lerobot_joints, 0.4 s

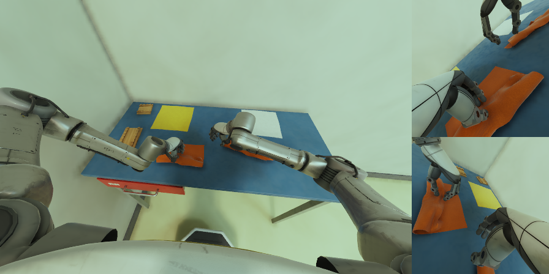R joints 44 34 -61 112 37 -65 31, 587 -6 215, 1 0 -100, 67 74 1, 40, tips 14 23 134, 25 79 135, 7 79 136, -11 79 131. L joints 68 63 -118 122 -5 -49 111, 523 197 160, 4 -2 -100, -95 30 -4, 16, tips 16 -34 134, 25 -66 136, 6 -66 135, -11 -67 131. Torso joints 849. Base. Head 6 50. Camera 132 9 795, 64 7 -77, 11 -99 0
{"right_j1.pos": 44.3, "right_j2.pos": 34.2, "right_j3.pos": -60.6, "right_j4.pos": 112.1, "right_j5.pos": 36.7, "right_j6.pos": -64.6, "right_j7.pos": 30.9, "right_grip.pos": 38, "right_thumb_x.pos": 14.0, "right_thumb_y.pos": 22.7, "right_thumb_z.pos": 134.3, "right_index_x.pos": 24.9, "right_index_y.pos": 78.7, "right_index_z.pos": 135.5, "right_middle_x.pos": 6.8, "right_middle_y.pos": 78.7, "right_middle_z.pos": 135.6, "right_ring_x.pos": -11.1, "right_ring_y.pos": 79.1, "right_ring_z.pos": 131.1, "left_j1.pos": 67.8, "left_j2.pos": 62.7, "left_j3.pos": -117.9, "left_j4.pos": 122.3, "left_j5.pos": -4.5, "left_j6.pos": -48.7, "left_j7.pos": 111.0, "left_grip.pos": 15, "left_thumb_x.pos": 15.9, "left_thumb_y.pos": -34.2, "left_thumb_z.pos": 133.8, "left_index_x.pos": 25.0, "left_index_y.pos": -66.1, "left_index_z.pos": 135.8, "left_middle_x.pos": 6.4, "left_middle_y.pos": -65.8, "left_middle_z.pos": 135.2, "left_ring_x.pos": -11.4, "left_ring_y.pos": -67.0, "left_ring_z.pos": 131.4, "t1.pos": 848.8, "forward.pos": 0.0, "left.pos": 0.0, "turn_left.pos": 0.0, "pan.pos": 6.0, "tilt.pos": 50.1}

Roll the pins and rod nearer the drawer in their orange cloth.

{"right_j1.pos": 44.3, "right_j2.pos": 34.1, "right_j3.pos": -60.6, "right_j4.pos": 112.1, "right_j5.pos": 36.8, "right_j6.pos": -64.6, "right_j7.pos": 30.9, "right_grip.pos": 39, "right_thumb_x.pos": 14.4, "right_thumb_y.pos": 23.3, "right_thumb_z.pos": 134.4, "right_index_x.pos": 24.8, "right_index_y.pos": 78.1, "right_index_z.pos": 135.5, "right_middle_x.pos": 6.8, "right_middle_y.pos": 78.2, "right_middle_z.pos": 135.6, "right_ring_x.pos": -11.1, "right_ring_y.pos": 79.1, "right_ring_z.pos": 131.1, "left_j1.pos": 67.7, "left_j2.pos": 62.6, "left_j3.pos": -117.7, "left_j4.pos": 121.9, "left_j5.pos": -4.6, "left_j6.pos": -48.5, "left_j7.pos": 111.0, "left_grip.pos": 15, "left_thumb_x.pos": 15.9, "left_thumb_y.pos": -34.8, "left_thumb_z.pos": 133.7, "left_index_x.pos": 25.0, "left_index_y.pos": -66.6, "left_index_z.pos": 135.4, "left_middle_x.pos": 6.5, "left_middle_y.pos": -66.6, "left_middle_z.pos": 135.0, "left_ring_x.pos": -11.4, "left_ring_y.pos": -67.0, "left_ring_z.pos": 131.5, "t1.pos": 848.7, "forward.pos": 0.0, "left.pos": 0.0, "turn_left.pos": 0.0, "pan.pos": 6.1, "tilt.pos": 50.1}
